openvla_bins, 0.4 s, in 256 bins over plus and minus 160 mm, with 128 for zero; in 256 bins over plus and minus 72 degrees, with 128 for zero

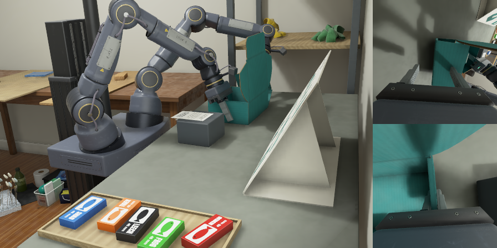R 155 -25 1357, 42 90 9, -48 31 -82, 9. L 287 -179 1590, -25 93 -28, -40 -36 -84, 79. Base. Camera 1237, -6 -95 -31

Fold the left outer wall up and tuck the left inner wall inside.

128 128 128 128 128 128 15 111 142 98 126 128 129 144 128 128 128
